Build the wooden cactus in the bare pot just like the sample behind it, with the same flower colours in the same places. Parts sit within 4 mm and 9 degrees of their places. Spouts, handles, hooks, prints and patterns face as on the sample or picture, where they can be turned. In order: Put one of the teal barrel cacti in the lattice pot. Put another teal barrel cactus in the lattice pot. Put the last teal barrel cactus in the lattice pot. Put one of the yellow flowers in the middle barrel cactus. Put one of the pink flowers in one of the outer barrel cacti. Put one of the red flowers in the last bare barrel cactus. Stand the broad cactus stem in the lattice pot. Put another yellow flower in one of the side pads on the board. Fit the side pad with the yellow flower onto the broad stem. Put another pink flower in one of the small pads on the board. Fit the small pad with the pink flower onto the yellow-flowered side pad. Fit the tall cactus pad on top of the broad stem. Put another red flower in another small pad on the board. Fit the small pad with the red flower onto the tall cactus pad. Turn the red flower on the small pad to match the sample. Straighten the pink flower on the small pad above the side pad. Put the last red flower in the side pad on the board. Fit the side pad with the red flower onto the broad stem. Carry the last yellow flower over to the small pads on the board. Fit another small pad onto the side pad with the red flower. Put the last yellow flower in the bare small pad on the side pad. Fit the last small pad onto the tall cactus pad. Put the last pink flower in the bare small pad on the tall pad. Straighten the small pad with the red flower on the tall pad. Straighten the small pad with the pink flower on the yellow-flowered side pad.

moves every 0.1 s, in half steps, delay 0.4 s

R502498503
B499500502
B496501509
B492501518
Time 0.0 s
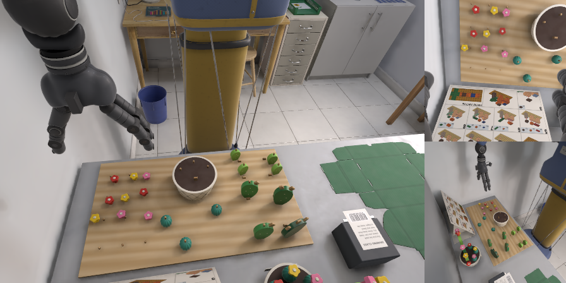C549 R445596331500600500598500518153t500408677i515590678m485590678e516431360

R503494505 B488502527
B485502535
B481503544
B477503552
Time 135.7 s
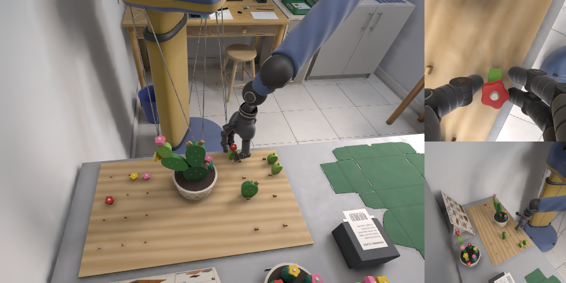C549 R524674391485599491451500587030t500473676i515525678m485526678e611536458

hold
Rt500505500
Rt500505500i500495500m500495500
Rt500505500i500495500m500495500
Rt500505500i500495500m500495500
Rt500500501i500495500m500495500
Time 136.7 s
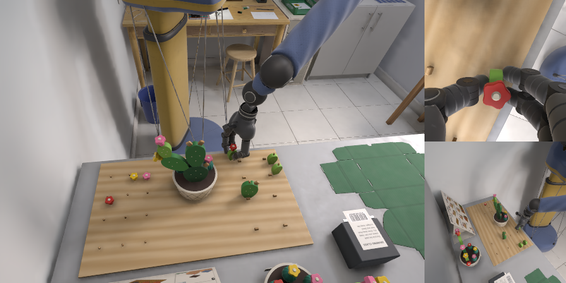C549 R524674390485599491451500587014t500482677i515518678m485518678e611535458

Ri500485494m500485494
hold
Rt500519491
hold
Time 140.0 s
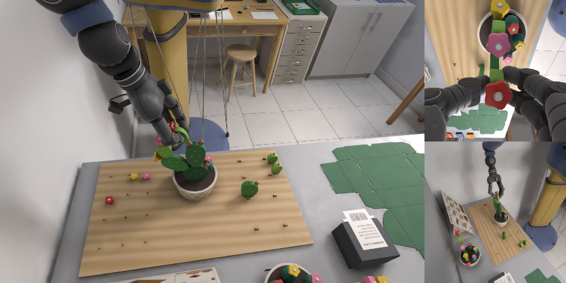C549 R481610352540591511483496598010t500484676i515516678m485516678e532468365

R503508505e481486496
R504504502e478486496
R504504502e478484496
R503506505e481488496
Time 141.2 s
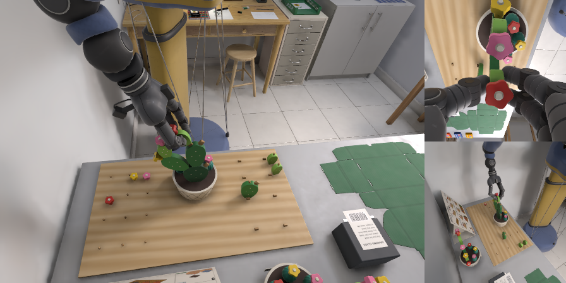C549 R483613352540591512482495598010t500484676i515516678m485516677e526460364

R513512505501498504500e491488501
R511512505e490490500
R507508503e491496497
hold
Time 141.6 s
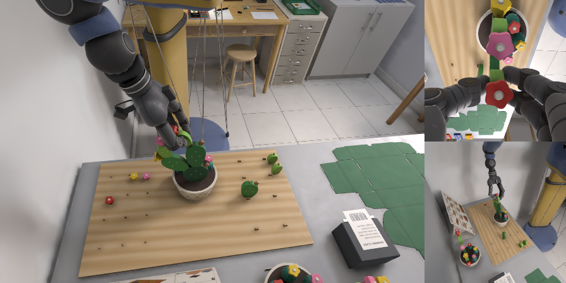C549 R483614352539591512482494598010t500484676i515516678m485516677e526460364

hold
hold
R498500504
R495496506500498500500
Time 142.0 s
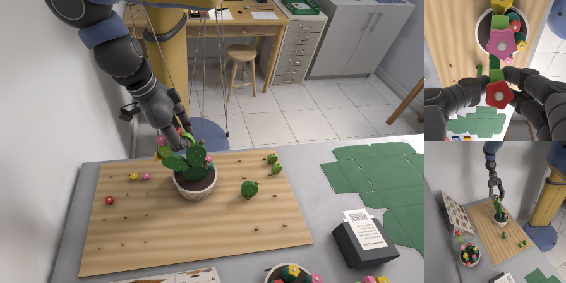C549 R485615352538592513482494598010t500484675i515516677m485517677e524456365

hold
R496496505
hold
hold
hold
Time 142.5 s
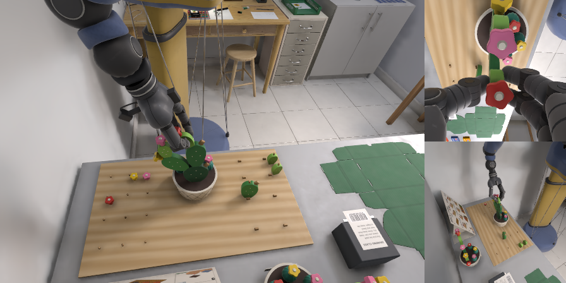C549 R485615353538592513481494598010t500484676i515516677m485517677e524456365

Rt500514494i500488495m500488495
Rt500505499i500496499m500496499
Rt500499500i500501500m500501500
R497496502t500498500i500502500m500502500
Rt500497500i500503500m500503500
R497494502499500498500t500496500i500504500m500504500
R491486501498502494500t500494500i500505500m500505500
R483478500499504488500t500495500
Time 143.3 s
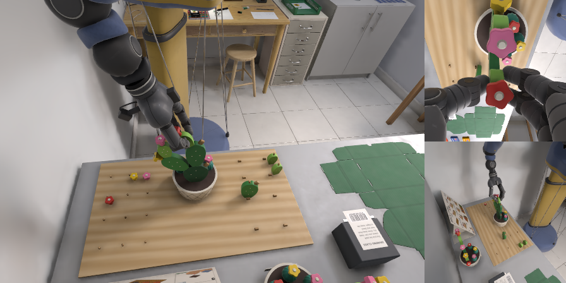C549 R485615353538592513481494598013t500483676i515518678m485518678e524456365

R473468497498506480500t500496500
R468462496496506476500
R472468498496504481500i500501500e418496479
R484480501498504487500e433492488
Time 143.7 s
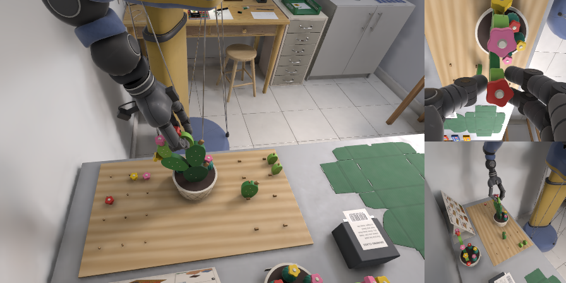C549 R484614353539591513481494598022t500478676i515522678m485522678e523456365

R495490503e458496492
R498494504
R499496503
hold
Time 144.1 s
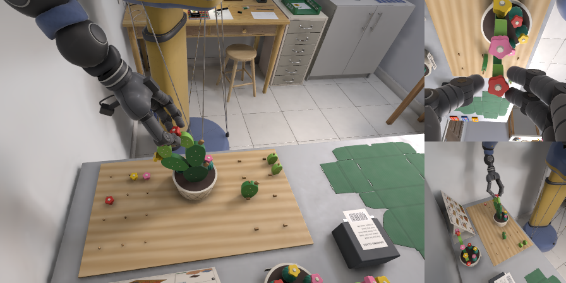C549 R479607351552585509484499599028t500474676i515524678m485524678e508454361

Rt500503500i500496500m500496500
Rt500504500i500495500m500495500
Rt500504500i500495500
Rt500504500i500495500m500495500
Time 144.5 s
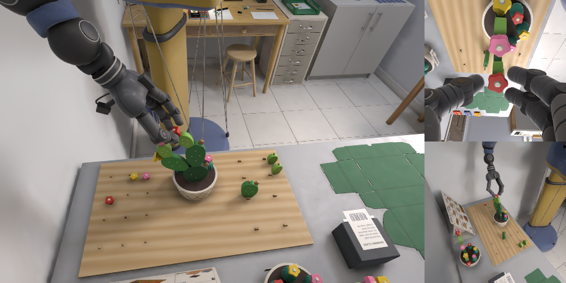C549 R478606351554584508486499599028t500474676i515525678m485524678e504453360

Rt500504500i500495500m500495500
Rt500504500i500495500m500495500
Rt500503499i500497499m500498499
Rt500511495i500492496m500492496
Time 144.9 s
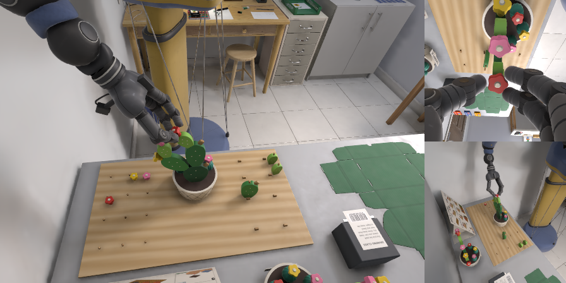C549 R478606351554584508486499599020t500478676i515520678m485520678e503453360

Rt500519492i500486494m500486494
Rt500520491i500485494m500485494
Ri500485494m500485494
Ri500484494
Rt500519492m500484494
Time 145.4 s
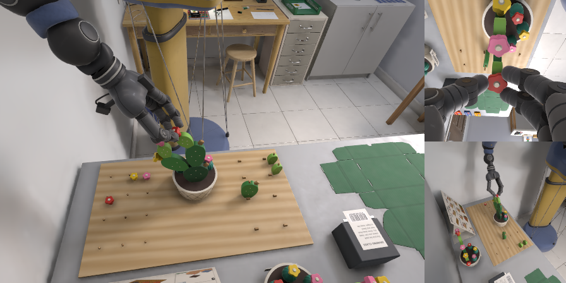C549 R478606351554584508486499599014t500481676i515517678m485517678e504453360

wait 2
R497496502507508500500e470490499
R496496501513518501500e448474502
R494498502518526502500e429464506
R495498503521530502500e437472504
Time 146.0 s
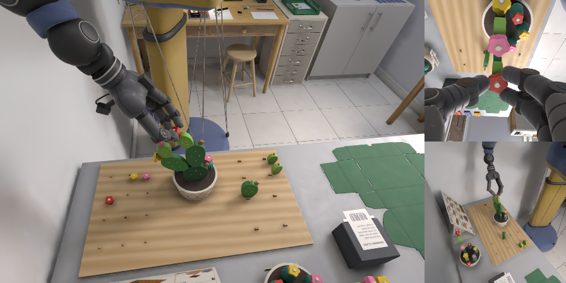C549 R478606351554584509486499599013t500481676i515517678m485517677e504453360

R498496504523532501500
R498496501523532501500
R498496501523530501500
R497496502523530501500
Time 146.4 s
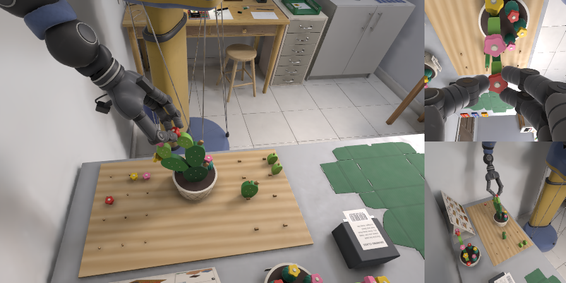C549 R478607351555583509494493600013t500482676i515517678m485517678e495447361

R495496503518526502500
R495498503514520500500
R498498504507510500500
hold
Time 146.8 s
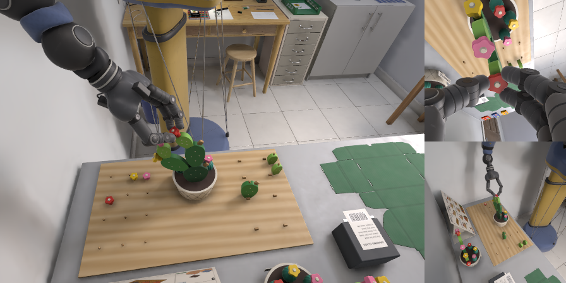C549 R478607351556582511519474595013t500481676i515517678m485517678e489445362

R502500503500500500500
R504504502
hold
hold
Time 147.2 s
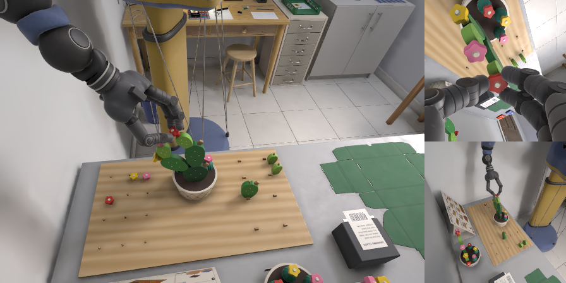C549 R478607351558581512533464587013t500482676i515517678m485517678e487445361

hold
R502502503500500500500
R505502504503500501500
R503502505
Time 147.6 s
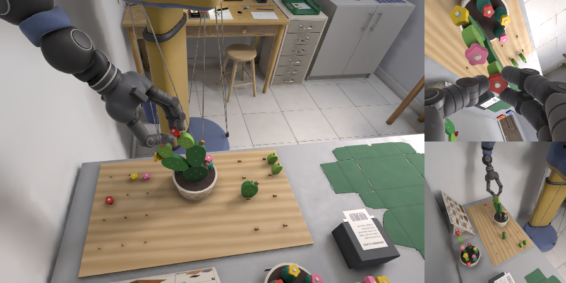C549 R478607351557581512533464587013t500482676i515517678m485517678e487445361

hold
hold
hold
R499502503t500510496i500492497m500492497
R499500503t500499500i500499500m500499500
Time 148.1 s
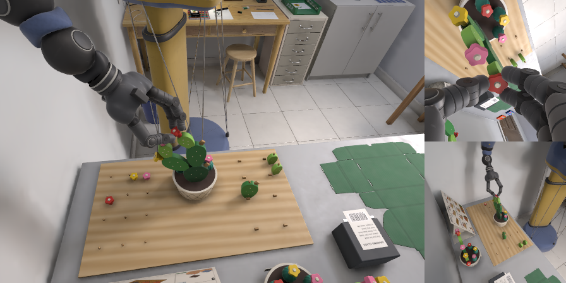C549 R479607351557581513533462587013t500482676i515517678m485517678e487445361

Rt500498500i500501500m500501500
R498498504t500497500i500502500m500502500
Rt500498500i500504500m500503500
R495492503t500498500i500503500m500503500
R491482504497498502500
R486472505493494507500i500502500m500502500
R483472504489486515500m500502500
